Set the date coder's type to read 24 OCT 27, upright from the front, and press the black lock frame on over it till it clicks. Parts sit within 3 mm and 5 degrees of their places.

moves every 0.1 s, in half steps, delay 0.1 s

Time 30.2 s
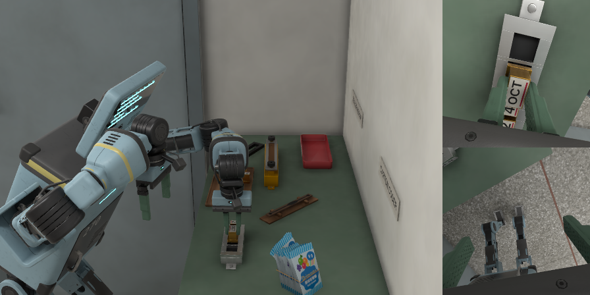C523 R450681574500600499468500405110e404652519 L500726611499600500400499508021e488677687

L500510500499500498500
L500510500
L500508500
L500508500
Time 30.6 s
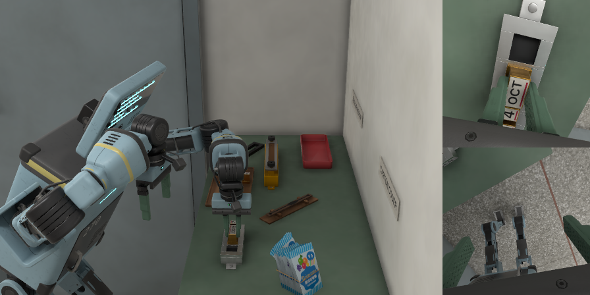C523 R450681574500600499468499405110e404652519 L500728611500600500400500508021e488678687

L500508500
L500508500
hold
hold
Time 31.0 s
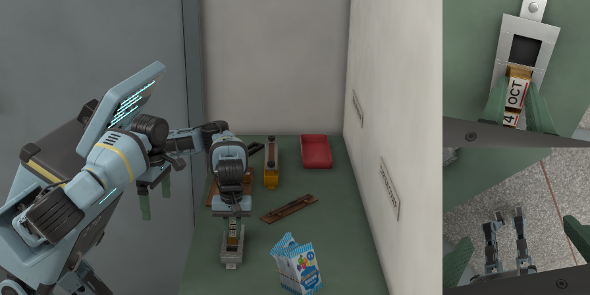C523 R450681574500600499468500405110e404652519 L500729611500600500400500508021e488679687

L500500500
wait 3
L500500500500500500512
hold
hold
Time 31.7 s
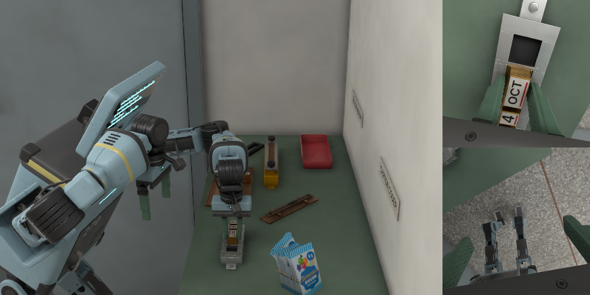C523 R450681574500600499468500405110e404652519 L500729611500600500400500508033e488679687

hold
L500494500
L501478502
L502466512500506500500
L505468534500516500500
